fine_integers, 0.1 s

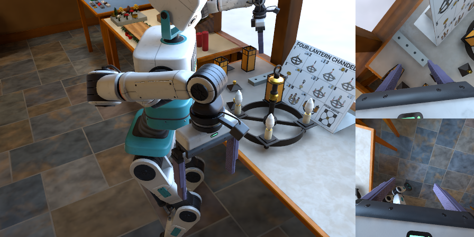R 234 -619 1144, 0 0 -100, -77 -64 0, 128. L 457 523 978, 14 -1 -99, -6 -100 0, 86. Base. Camera 264 -1138 1701, -14 80 -59, 99 13 -5
23404,-61928,114450,-28455,13265,4,12800,45701,52282,97806,31318,-1001,2133,8626,0,0,0

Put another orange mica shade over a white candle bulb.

23384,-61923,114461,-28467,13272,1,12800,43340,57984,96607,31280,4221,4098,8626,-8,-1,-5
